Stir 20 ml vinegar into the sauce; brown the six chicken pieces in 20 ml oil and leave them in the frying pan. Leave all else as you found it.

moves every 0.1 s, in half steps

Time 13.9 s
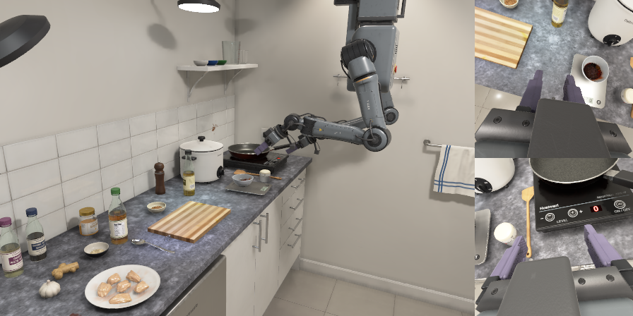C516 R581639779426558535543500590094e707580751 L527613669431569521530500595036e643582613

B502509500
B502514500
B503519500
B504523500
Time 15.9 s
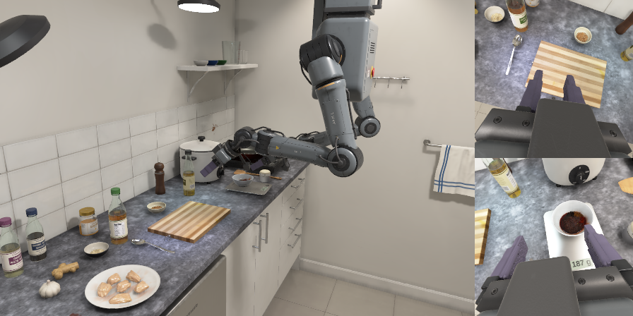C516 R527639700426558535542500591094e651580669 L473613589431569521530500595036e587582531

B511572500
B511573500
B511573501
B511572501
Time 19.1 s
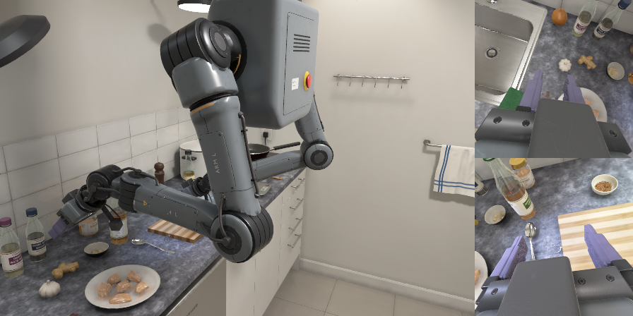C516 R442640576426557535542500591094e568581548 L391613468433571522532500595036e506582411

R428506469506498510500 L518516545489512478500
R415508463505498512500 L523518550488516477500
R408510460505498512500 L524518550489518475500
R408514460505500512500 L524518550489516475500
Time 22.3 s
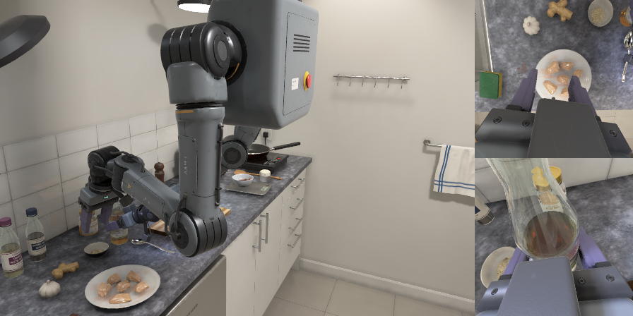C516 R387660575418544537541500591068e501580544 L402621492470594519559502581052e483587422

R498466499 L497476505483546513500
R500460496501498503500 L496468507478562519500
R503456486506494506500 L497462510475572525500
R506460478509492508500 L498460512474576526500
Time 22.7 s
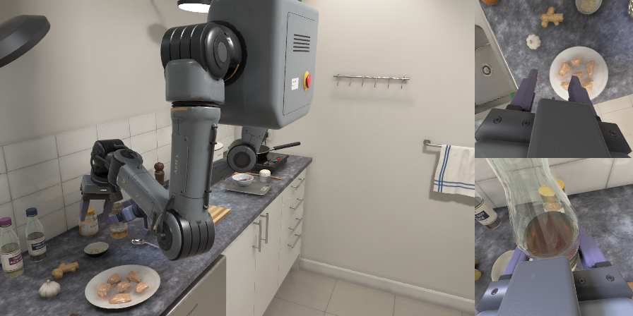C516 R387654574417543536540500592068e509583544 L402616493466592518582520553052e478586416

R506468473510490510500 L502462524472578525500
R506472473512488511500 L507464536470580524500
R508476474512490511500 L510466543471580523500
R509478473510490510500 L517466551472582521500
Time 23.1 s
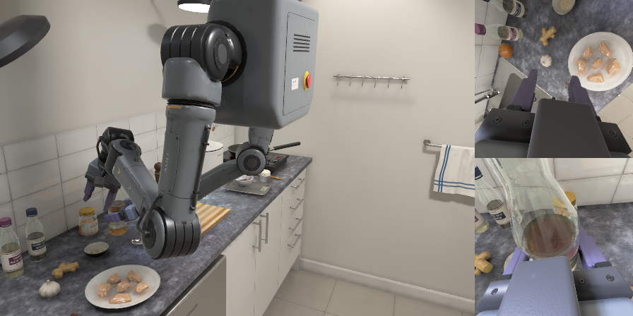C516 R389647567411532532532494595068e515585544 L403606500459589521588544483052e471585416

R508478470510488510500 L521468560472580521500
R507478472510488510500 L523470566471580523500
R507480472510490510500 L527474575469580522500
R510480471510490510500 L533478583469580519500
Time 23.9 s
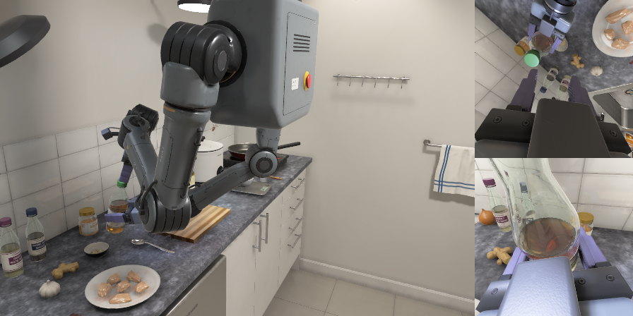C516 R392639555403514521518482597068e524586545 L415596530461588528506533406052e464584441

R508480470510490510500 L508494518494518503500
R508480470510490510500
R508482477509490508500
R505486482506492506500
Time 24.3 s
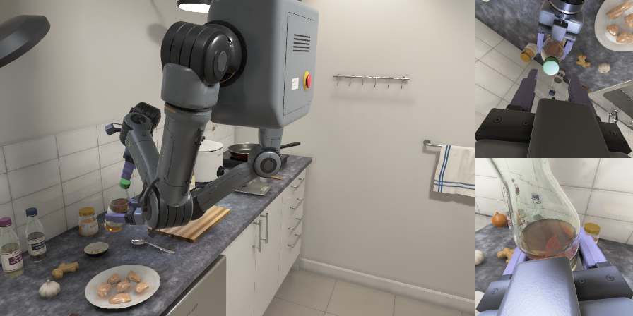C516 R394635548401506514512476596068e527587546 L417595534463588529494529404052e465584444

R502492492
hold
R498498499502500501500
hold
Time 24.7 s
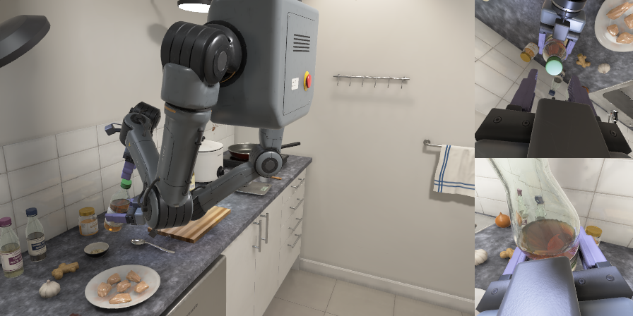C516 R395634547401504512510474596068e527587547 L417595534463588529494529404052e465584444

hold
hold
hold
R499498502
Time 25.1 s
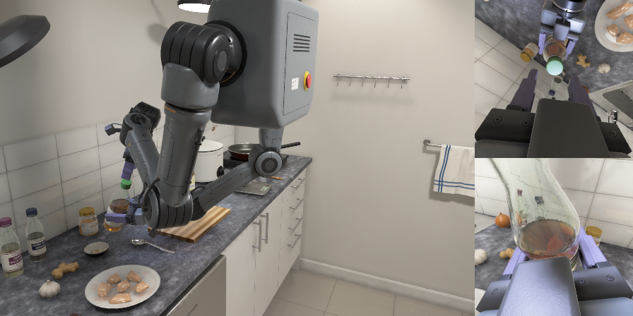C516 R395634547401504512510474596068e527587547 L417595534463588529494529404052e465584444

hold
R499496502
hold
hold
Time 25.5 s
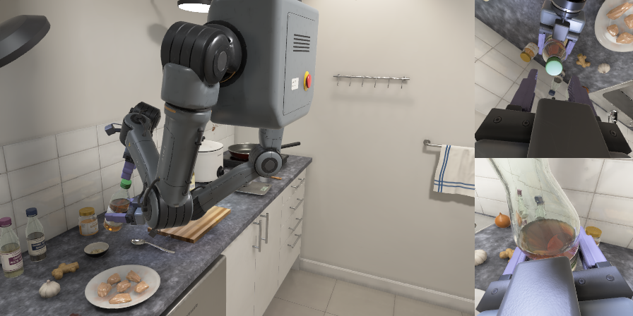C516 R395633547401504512511474596068e527587547 L417595534463588529494529404052e465584444

hold
B500499500
R497498501 B499495500
B499489500
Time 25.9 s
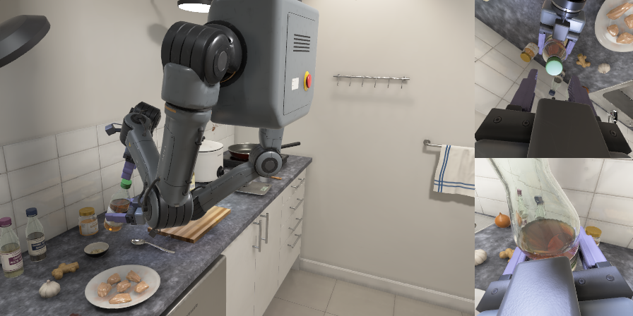C516 R395633547401504512510474596068e527587547 L417595534463588529494529404052e465584444

R501498503 B498483500
B498478500
B497473500
B497468500
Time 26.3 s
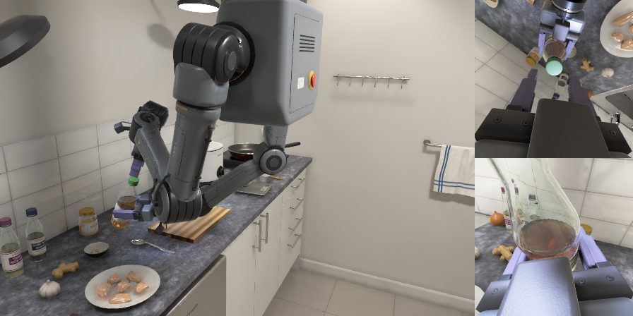C516 R400634555401504512511474596068e532587555 L422595542463588529494529404052e470584452

L501500503 B496463500
B495458500
B495454500
B495450500
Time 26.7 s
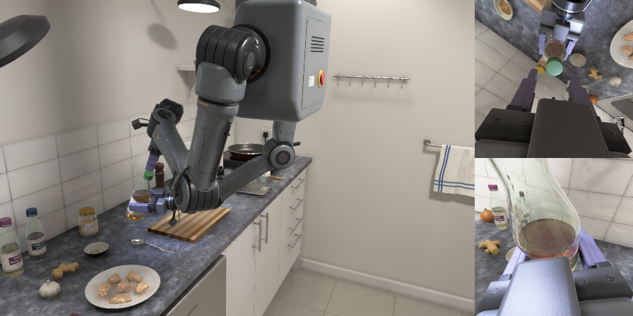C516 R408634569401504512511474596068e542587571 L430595556463588529494529404052e480584468

B494446501
B494442501
B494439500
B493436500
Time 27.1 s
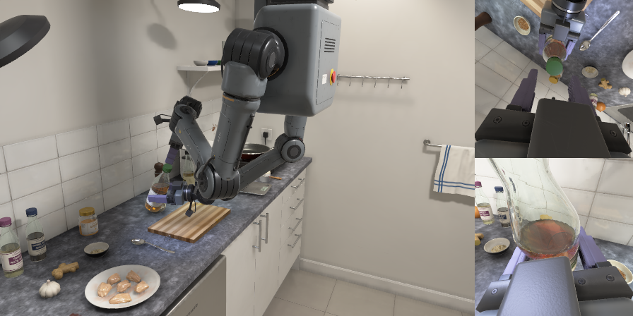C516 R421634589401504512510474596068e555587593 L443595577463588529494529404052e493584490

B492434500
B492432500
B493431500
B493430500
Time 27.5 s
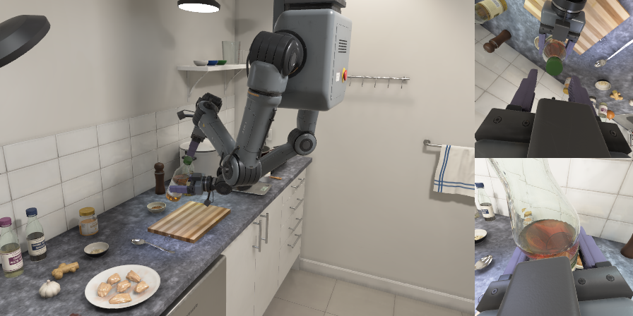C516 R437634615401504512510474596068e570587619 L459595602463588529494529404052e509584516

B492428501
B492428501
B492428500
B493429500
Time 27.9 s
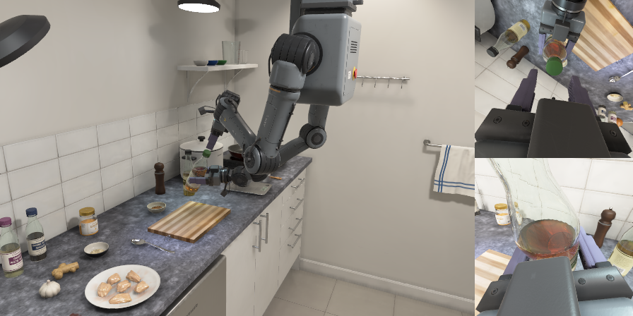C516 R455634646401504512510474596068e587587646 L477595633463588529495529404052e525584543

B493429500
B492430500
B492432500
B493435501
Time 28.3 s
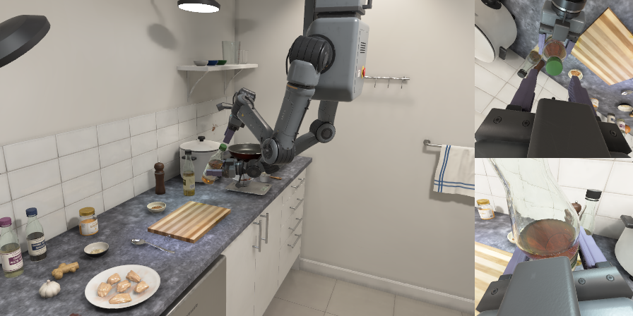C516 R471634673401504512510474596068e603587673 L493595660463588529495529404052e542584570

B494438501
B494440500
B494443500
B494447500
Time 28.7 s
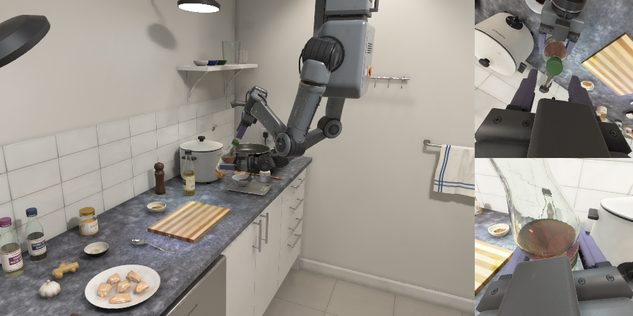C516 R483633693401504511510474596068e617587697 L505595680462588529495529404052e555584593

B494451500
B495455500
B496460500
B496465500
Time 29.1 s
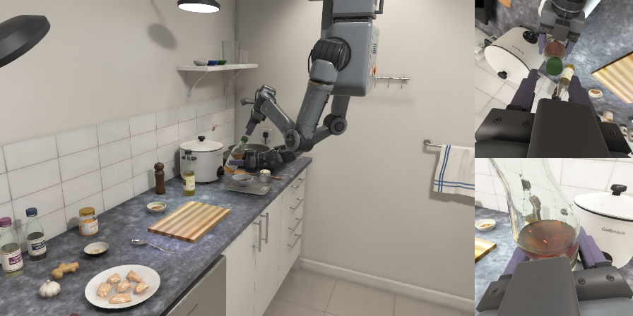C516 R496634714401504511510474596068e627587714 L518595701463588529495529404052e566584611

B497469500
B497474500
B498480500
B499486500
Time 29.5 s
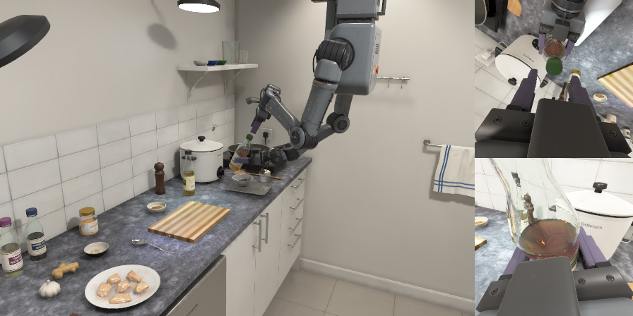C516 R502634724401504511510474596068e634587724 L524595711462588529495529404052e572584621

B499491500
hold
hold
hold
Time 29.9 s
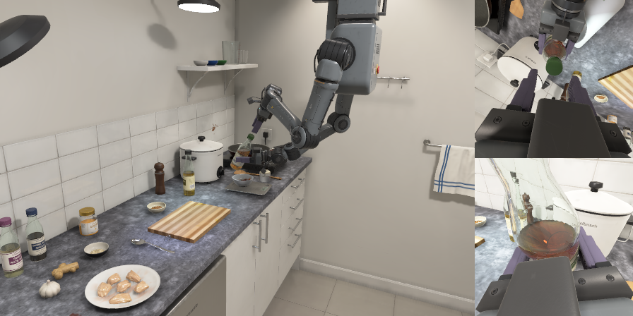C516 R503634725401504511510474596068e635587726 L525595713462588529495529404052e573584623

hold
hold
L489522507
L479544513
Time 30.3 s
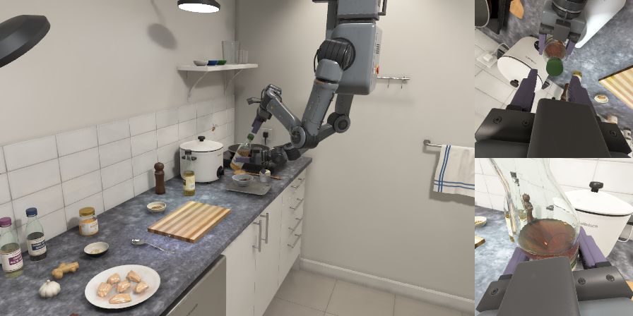C516 R503634725401504511510474596068e635587726 L524597713463588529495529404052e572584622

L478548515
L481540512
L489524507
hold
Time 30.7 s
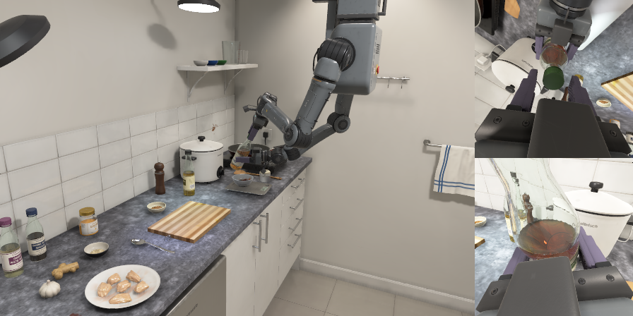C516 R503633725401504511510474596068e635587726 L520605716462588528495529404052e565582620

hold
hold
hold
hold
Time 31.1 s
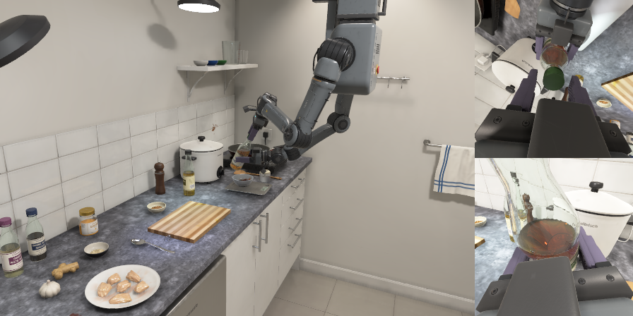C516 R503634725401504511510474596068e635587726 L520606716462588529495529404052e565582619

hold
hold
hold
L500498500500500500460
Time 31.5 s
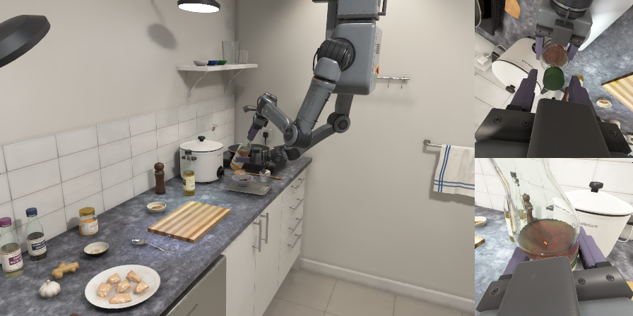C516 R503634725401504511510474596068e635587726 L520606716462588529495529404052e565582619

L500498500500500500460
L500500500500500500460
hold
L498500499500500500462
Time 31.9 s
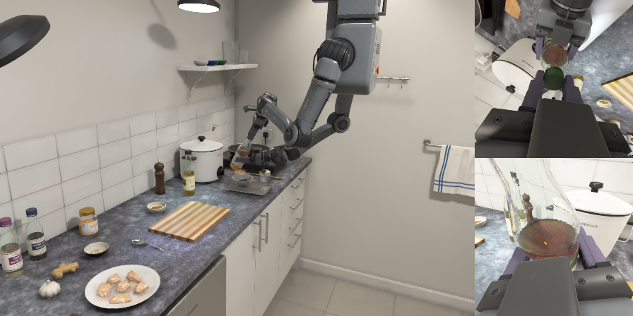C516 R503634725401504511510473596068e635587726 L520605716463588529495529404032e565582619

hold
L500500500505486496500
L500500500515464490500
L499500502526442483500
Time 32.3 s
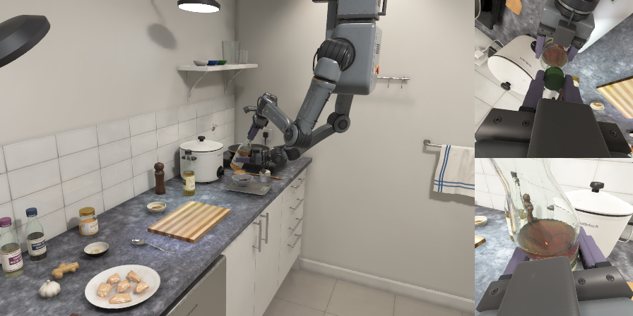C516 R503634725401504511509473596068e635587726 L520606716462588528503532405031e565582619

L498498499533422475500
L500498500537412471500
L500500500539410472500
L500500500538410473500
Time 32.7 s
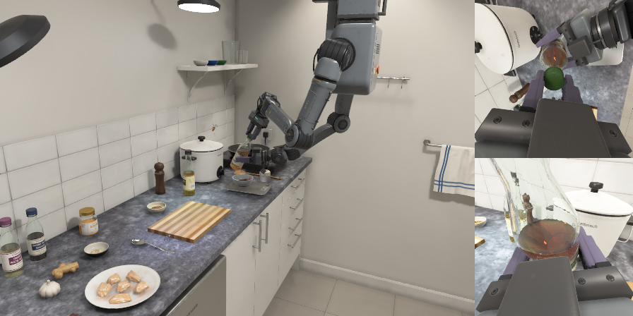C516 R503633725401504511510474596068e635587726 L520605715463589528561546435031e566583617

L499498502538410473500
L499498502539410472500
L497498501538410473500
L499498502538410473500
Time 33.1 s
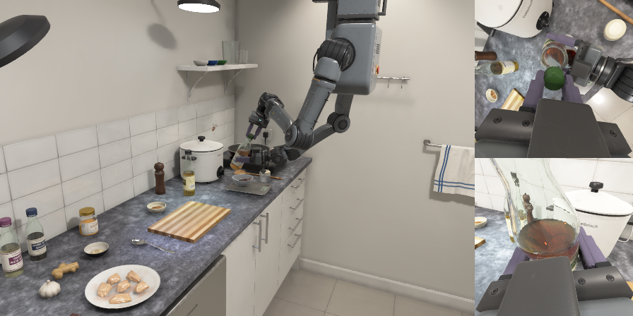C516 R503633725401504511510474596068e635587726 L521605715463589528593535513031e565583617

L497498501540410474500
L497498501540410474500
L496498500538410473500
L497498501538410473500
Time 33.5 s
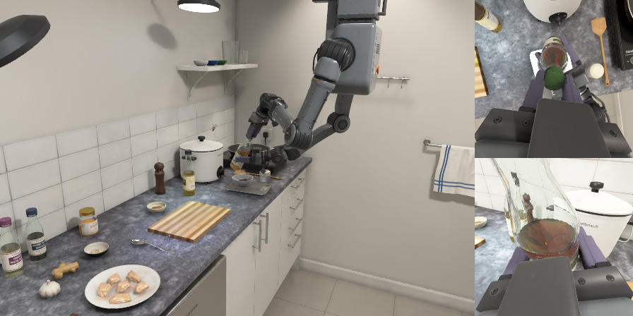C516 R503633725401504511510474596068e635587726 L521605715464589529565502576031e565582618

L497498501538408473500
L498498499536408472500
L497498501536410472500
L498498499535410474500
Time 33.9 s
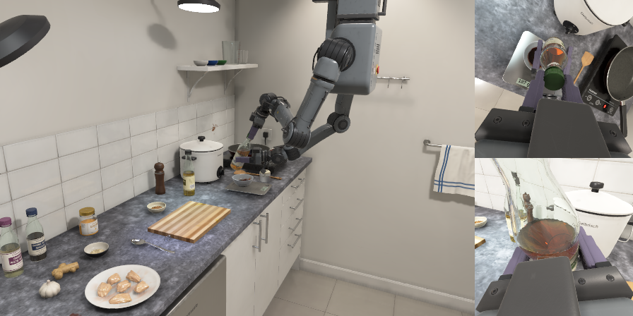C516 R503633725401504511510474596068e635587726 L521605716464588529499468595031e564582621

L498498499535410474500
R499498502 L498498499538410473500
L500498500538408473500
L498498499539410472500e492494509
